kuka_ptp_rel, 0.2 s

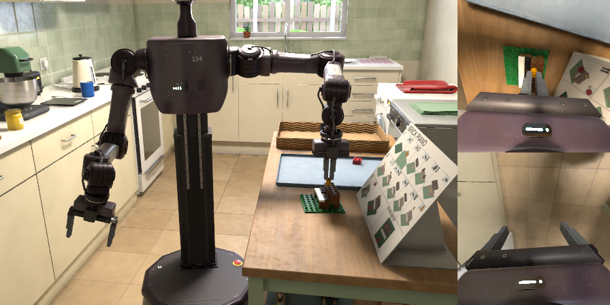R joints 17 11 -3 82 -24 -100 28, 527 -303 -16, -1 -27 -96, 8 96 -27, 110. L joints 62 85 -70 102 -82 -4 101, 392 454 94, 1 0 -100, 8 100 0, 8. Torso joints 734. Base. Camera 1653 50 623, -94 6 -33, 7 100 -2

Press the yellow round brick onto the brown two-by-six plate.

L: PTP_REL {A1 -0.31, A2 -0.10, A3 -0.19, A4 -0.29, A5 0.49, A6 -0.12, A7 -0.23}
L: GRIP(0.4)
